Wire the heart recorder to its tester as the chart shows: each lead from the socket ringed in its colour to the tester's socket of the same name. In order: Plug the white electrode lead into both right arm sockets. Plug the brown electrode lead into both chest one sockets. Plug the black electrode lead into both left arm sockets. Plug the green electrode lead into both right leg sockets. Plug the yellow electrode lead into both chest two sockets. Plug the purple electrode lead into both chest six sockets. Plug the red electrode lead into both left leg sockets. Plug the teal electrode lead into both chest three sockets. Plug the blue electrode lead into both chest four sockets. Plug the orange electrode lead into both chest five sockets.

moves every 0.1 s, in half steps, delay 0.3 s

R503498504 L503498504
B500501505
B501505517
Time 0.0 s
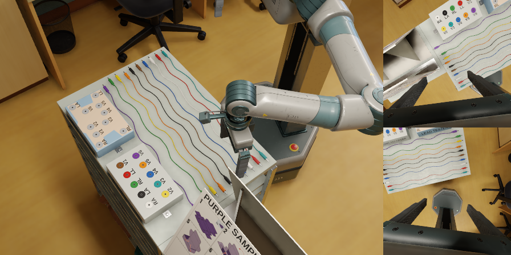C556 R518727526500600500473500596128e490633602 L530755391500600500474500596128e614700394

B502510534
B502514549
R503500495 L503500495 B502517560
B503520566
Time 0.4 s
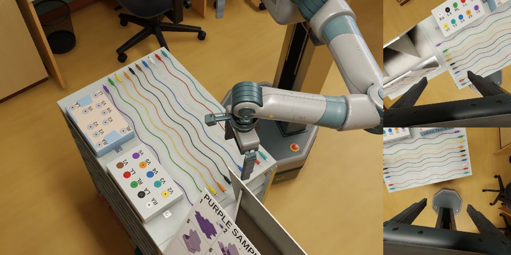C556 R519727522500600500470500595128e489633598 L536754388500600500470500596128e618700393

B503520568
B502518564
B502515556
B502512543
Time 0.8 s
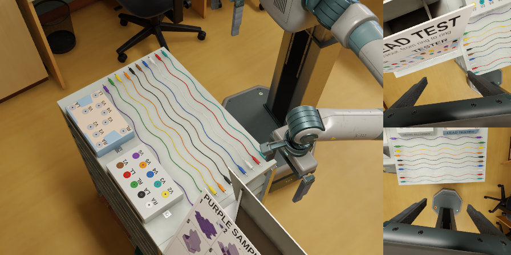C556 R529727500500600500454500589128e486633572 L570755370500600500454500589128e647700391

B501508527
hold
hold
hold
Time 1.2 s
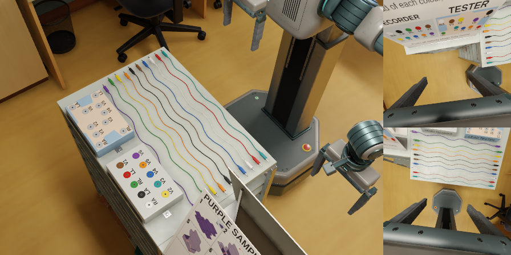C556 R540727484500600500441500581128e487633547 L600755362500600500441499581128e676700395

hold
hold
hold
L500498502
